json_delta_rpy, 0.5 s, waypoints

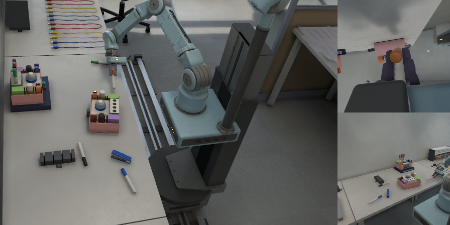R 404 -289 57, 11 78 -62, -99 13 -2, 14. Base. Camera 774 1285 1313, -32 -67 -67, -95 28 16

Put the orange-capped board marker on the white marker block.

{"arm": {"position": {"x": 16.4, "y": 103.7, "z": 112.8}, "rotation": {"roll": -32.0, "pitch": 1.3, "yaw": 1.4}, "grip": 0.00}, "base": {"forward": 0.0, "left": 0.2, "turn_left": 0.0}}
